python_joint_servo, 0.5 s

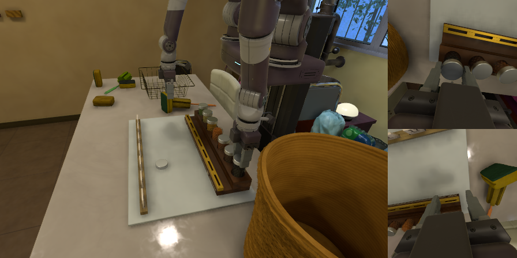R joints -8 19 63 81 1 16 8, 382 -140 173, 0 0 -100, 0 -100 0, 59. L joints 41 41 41 118 0 -21 -41, 216 322 127, 0 0 -100, 0 -100 0, 47. Torso joints 987. Base. Camera 512 809 582, -22 -81 -54, -97 24 3
right.servo_j([-0.148, 0.334, 1.105, 1.415, 0.013, 0.287, 0.134])
right.gripper.move(0.059)
left.servo_j([0.712, 0.721, 0.718, 2.068, -0.001, -0.371, -0.710])
left.gripper.move(0.047)
torso.move(0.987)
base.move(0.000, 0.000, 0.000)

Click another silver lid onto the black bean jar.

left.servo_j([0.712, 0.766, 0.730, 2.028, -0.002, -0.387, -0.709])
left.gripper.move(0.038)
